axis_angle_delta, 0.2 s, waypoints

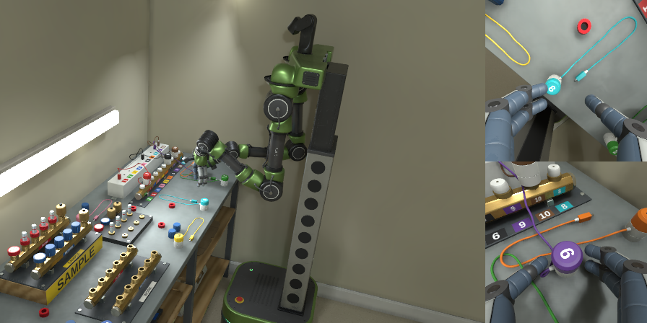R 504 -137 36, 62 -44 -65, -51 -86 9, 48, tips 0 -33 145, 12 33 146, -12 32 146. L 401 203 143, 0 0 -100, 64 -77 0, 49, tips 0 34 145, 12 -32 146, -12 -33 146. Base. Camera -162 2007 1119, 18 -89 -41, -96 -24 10

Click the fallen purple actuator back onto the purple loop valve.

right position: 0.0 -0.1 0.0; rotation: 0.36 0.83 0.42 4.8; gripper: 5.1; thumb: 0.0 -0.1 0.1; index: 0.0 0.1 0.0; middle: 0.0 0.2 0.0
left position: -0.1 0.0 0.0; rotation: 0.68 0.39 -0.62 0.4; gripper: 5.0; thumb: 0.0 0.0 0.0; index: 0.0 0.0 0.0; middle: 0.0 0.0 0.0
base: 0.0 0.0 0.0
